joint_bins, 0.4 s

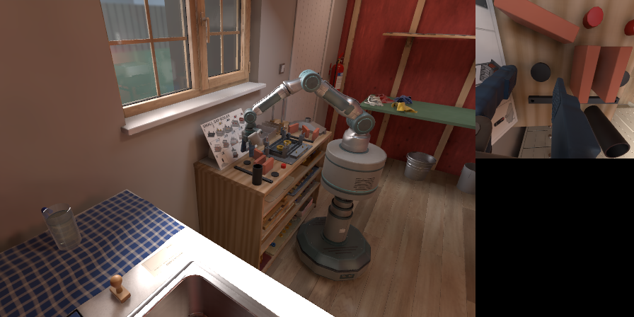R joints -87 49 78 4 55 -40, 56 645 81, -6 -5 -100, -83 -56 7, 63. Torso joints 170. Base. Camera -1339 847 822, 87 -7 -48, -8 -100 1

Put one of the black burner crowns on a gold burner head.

128 137 126 128 121 128 179 128 128 128 128
